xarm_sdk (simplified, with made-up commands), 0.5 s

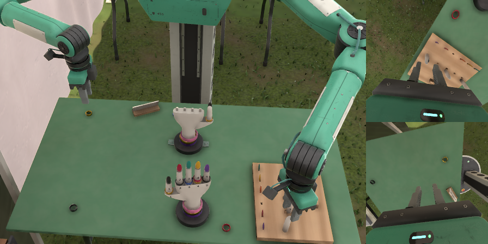R 434 -259 178, -1 1 -100, -100 -8 1, 31. L 720 380 116, -1 1 -100, -89 -46 0, 32. Base. Camera 1388 207 1094, -69 -12 -71, -16 99 -1
right.set_servo_cartesian([434.2, -259.1, 178.3, 179.6, 0.7, -85.3])
right.set_gripper_position(237)
left.set_servo_cartesian([719.8, 379.7, 116.0, -180.0, 0.8, -62.4])
left.set_gripper_position(249)
base.move(0.0, 0.0, 0.0)

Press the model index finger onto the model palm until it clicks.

right.set_servo_cartesian([434.1, -259.2, 178.2, 179.6, 0.7, -85.3])
left.set_servo_cartesian([720.2, 377.9, 73.8, -179.9, 0.8, -62.4])
base.move(0.1, -0.2, 0.0)
